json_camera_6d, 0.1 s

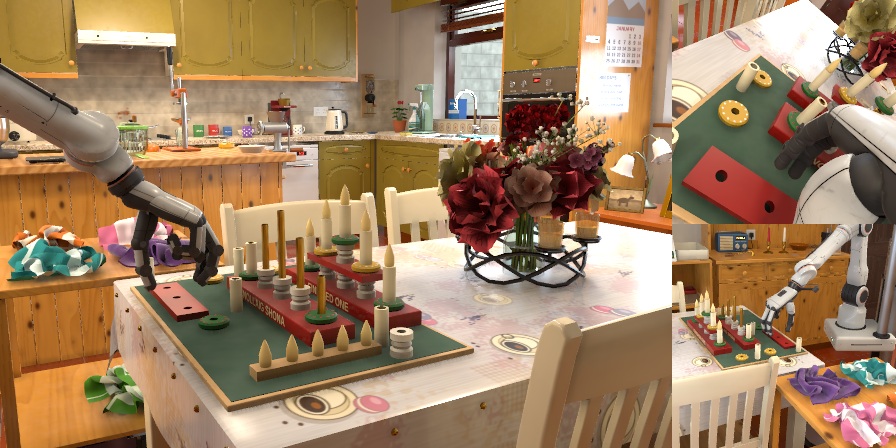R -301 100 1187, 1 98 18, 88 -9 47, 72, tips 21 21 177, 34 114 178, 9 114 178, -14 57 93, -30 55 84. Camera 1136, -1 -98 -18
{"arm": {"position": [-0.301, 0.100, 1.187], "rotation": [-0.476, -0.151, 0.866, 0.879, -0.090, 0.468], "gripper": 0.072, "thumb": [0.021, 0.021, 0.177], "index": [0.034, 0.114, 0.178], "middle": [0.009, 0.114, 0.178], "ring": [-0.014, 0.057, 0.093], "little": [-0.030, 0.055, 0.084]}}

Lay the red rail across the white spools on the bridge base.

{"arm": {"position": [-0.301, 0.100, 1.187], "rotation": [-0.475, -0.152, 0.867, 0.880, -0.090, 0.467], "gripper": 0.065, "thumb": [0.021, 0.026, 0.177], "index": [0.034, 0.109, 0.178], "middle": [0.009, 0.109, 0.178], "ring": [-0.014, 0.057, 0.091], "little": [-0.030, 0.055, 0.083]}}
